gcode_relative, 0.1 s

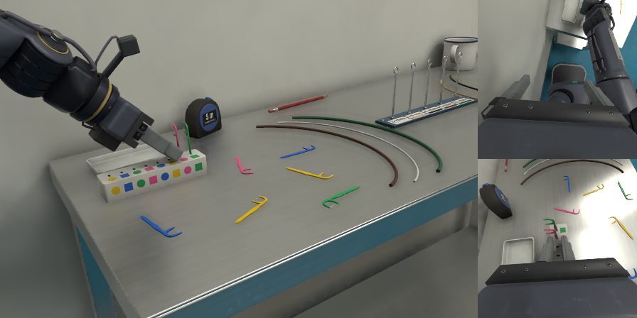R 609 45 846, 70 -12 -71, -17 -99 0, 16. L 288 195 1176, 17 0 -99, 0 -100 0, 110. Camera 290 -514 1089, 58 72 -39, 76 -65 -6

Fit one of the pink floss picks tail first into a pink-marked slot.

T1 G91 G1 X-3.4 Y0.8 Z3.8
T2 G91 G1 X0.4 Y-0.2 Z-0.1
